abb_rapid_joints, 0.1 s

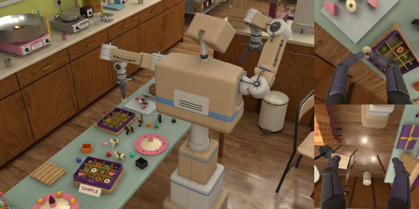R joints 138 7 -113 82 -84 49 67, 385 -140 426, 0 0 -100, 0 100 0, 126, tips 0 -74 146, 0 74 147. L joints 65 108 -93 100 -62 2 132, 139 628 117, 1 1 -100, -66 -75 -1, 11, tips 0 13 146, 0 -14 146. Torso joints 628. Base. Camera -1415 -617 1298, 71 45 -54, 52 -85 -3
T_ROB_R: MoveAbsJ [137.9,7.1,-112.7,81.6,-84.3,48.8,67.2], vmax, fine, tool0;
T_ROB_R: g_MoveTo 126.1;
T_ROB_R: Set_thumb [0.0,-74.4,146.1];
T_ROB_R: Set_index [0.0,73.6,146.7];
T_ROB_L: MoveAbsJ [65.3,107.5,-93.2,99.9,-61.6,2.2,131.8], vmax, fine, tool0;
T_ROB_L: g_MoveTo 10.5;
T_ROB_L: Set_thumb [0.0,13.4,145.9];
T_ROB_L: Set_index [0.0,-13.7,146.1];
Set_torso [628.3];
Set_base [0.0,0.0,0.0];

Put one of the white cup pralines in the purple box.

T_ROB_R: MoveAbsJ [138.0,6.9,-112.8,81.3,-84.3,48.9,66.9], vmax, fine, tool0;
T_ROB_L: MoveAbsJ [65.6,117.7,-99.6,109.6,-56.3,0.6,127.9], vmax, fine, tool0;
T_ROB_L: g_MoveTo 0.0;
T_ROB_L: Set_thumb [0.0,8.3,144.1];
T_ROB_L: Set_index [0.0,-6.2,143.4];
Set_base [0.2,0.0,0.0];
